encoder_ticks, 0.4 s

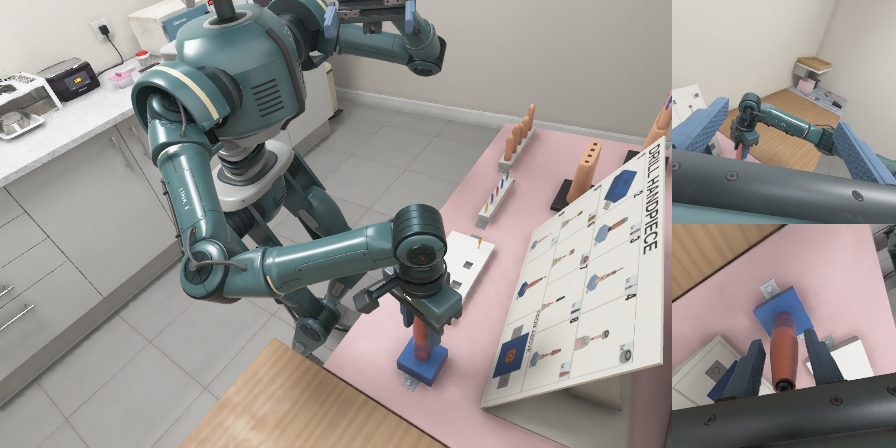R joints 57 42 -46 79 -119 105 139, 535 -321 906, 0 0 -100, -91 42 0, 42. L joints 67 21 -38 130 -119 58 30, 372 -69 1273, 34 -94 -7, -94 -35 6, 110. Torso joints 393. Base. Camera 661 -654 1471, -44 60 -67, 87 46 -16
2700,2521,1528,2945,699,3238,3631,42,2812,2289,1615,3522,693,2710,2389,110,393,0,0,2048

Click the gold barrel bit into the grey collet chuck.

2822,2545,1449,2961,795,3274,3668,42,2808,2290,1614,3524,691,2708,2388,110,394,0,0,2048
